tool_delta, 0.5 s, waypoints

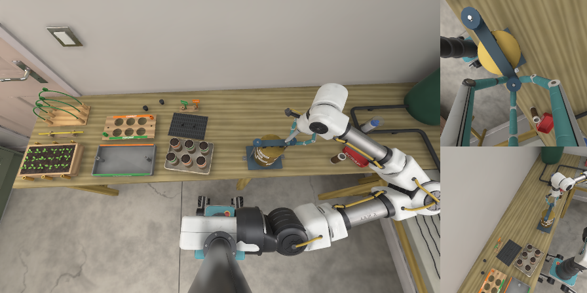R 310 730 309, 0 100 0, 85 0 53, 27, tips 0 -20 198, 17 10 199, -17 9 199. Base. Camera 963, -1 93 36, 100 1 0

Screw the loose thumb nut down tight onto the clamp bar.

R500500500500500595485t500515495i481488493m519490493 B500500500
